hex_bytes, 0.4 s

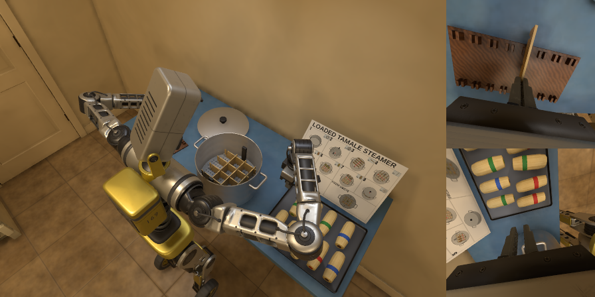R 240 855 530, 0 100 0, -67 0 -75, 14. L -348 1045 998, 0 100 0, 62 0 -79, 3. Base. Camera 1109, -1 77 64, 100 2 0

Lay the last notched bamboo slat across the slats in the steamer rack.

800800800800800800DFD80681F5B6800800800FFF800800800
